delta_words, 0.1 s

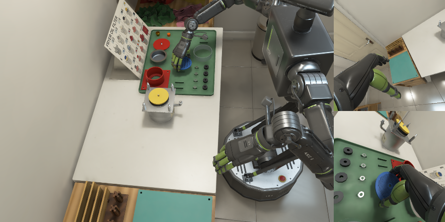R -25 1279 1212, -1 100 -1, -60 -2 -80, 93, tips 15 -7 124, 21 100 125, 4 101 125, -13 96 121, -28 94 108. L 130 869 409, 0 100 0, 100 0 6, 96, tips 15 12 123, 21 -106 124, 4 -106 125, -13 -107 122, -28 -104 102. Base. Camera 2087, -8 82 57, 100 9 0

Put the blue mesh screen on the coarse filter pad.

R left 11 up 47 near 26 tipaway 0 close 15t500513502i499491501m500498500r500498500l500502500 L right 0 tipaway 0 B500500500
